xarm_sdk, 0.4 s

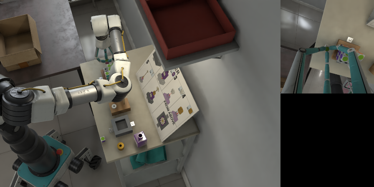R 582 -148 49, 2 1 -100, -81 -58 -2, 14, tips 0 -12 199, 13 7 199, -12 6 199. Camera -162 -789 1389, 42 24 -87, 48 -87 -1
arm.set_servo_cartesian([582.1, -147.7, 48.6, -179.0, -0.4, -54.5])
arm.set_gripper_position(67)
arm.move_thumb(0.0, -12.0, 198.7)
arm.move_index(13.2, 6.6, 198.9)
arm.move_middle(-11.5, 6.0, 199.2)

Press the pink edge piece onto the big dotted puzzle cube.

arm.set_servo_cartesian([563.2, -158.1, 108.6, -167.5, -1.0, -79.9])
arm.set_gripper_position(0)
arm.move_thumb(0.0, -9.0, 197.6)
arm.move_index(7.3, 3.6, 196.9)
arm.move_middle(-4.5, 3.0, 197.2)
